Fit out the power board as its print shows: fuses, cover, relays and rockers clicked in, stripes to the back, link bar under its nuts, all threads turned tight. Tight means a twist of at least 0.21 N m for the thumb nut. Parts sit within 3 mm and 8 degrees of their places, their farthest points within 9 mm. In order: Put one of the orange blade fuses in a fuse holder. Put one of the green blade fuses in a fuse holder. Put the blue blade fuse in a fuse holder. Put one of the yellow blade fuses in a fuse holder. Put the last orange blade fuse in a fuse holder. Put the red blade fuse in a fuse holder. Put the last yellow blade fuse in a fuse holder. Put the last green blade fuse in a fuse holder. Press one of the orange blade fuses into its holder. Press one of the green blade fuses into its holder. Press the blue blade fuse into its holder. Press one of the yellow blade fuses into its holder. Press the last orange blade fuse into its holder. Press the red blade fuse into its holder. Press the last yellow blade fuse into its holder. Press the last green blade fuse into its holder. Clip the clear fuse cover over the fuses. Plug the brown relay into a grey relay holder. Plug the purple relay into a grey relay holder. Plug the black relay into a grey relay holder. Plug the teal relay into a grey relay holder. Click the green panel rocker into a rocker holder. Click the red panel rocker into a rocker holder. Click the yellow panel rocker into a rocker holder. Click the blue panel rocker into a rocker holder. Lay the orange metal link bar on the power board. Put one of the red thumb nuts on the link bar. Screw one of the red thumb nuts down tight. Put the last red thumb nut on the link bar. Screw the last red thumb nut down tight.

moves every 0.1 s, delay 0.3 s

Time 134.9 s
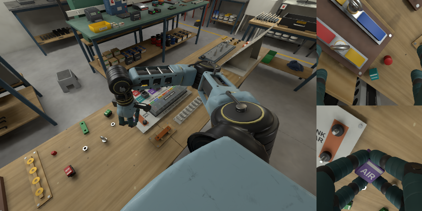C551 R473612322500600500478500403000t519493630i519507630m481510630r481491630e547570342 L381592211500600500504500600112t519566631i519434631m481434631r481566631e409558144 E455551

R525500574501494499500t500512494i500480489m500481490r500520490
R525500574501494500500
R524500574502494500500
R524500574502494500500i500481490m500482491r500519490
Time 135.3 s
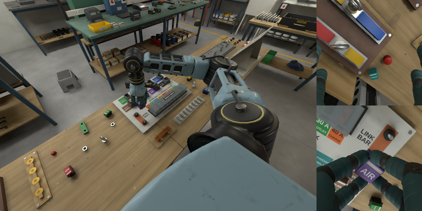C551 R481612347500600499485499401000t519493630i519507630m481510630r481491630e557566341 L381592211500600500504500600112t519566631i519434631m481434631r481566631e408558143 E455551

R524500573502494500500t499511495
R523501570501495500500
R520508558502496499500
R516516544502496499500
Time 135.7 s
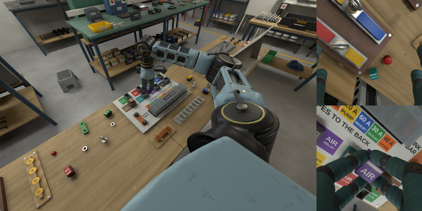C551 R490612374500600499492499400000t519493630i519507630m481510630r481491630e558564341 L381592211500600500504500600112t519566631i519434631m481434631r481566631e408558143 E455551

R510524527
R505526513
R502520504
Ri500482491r500518491
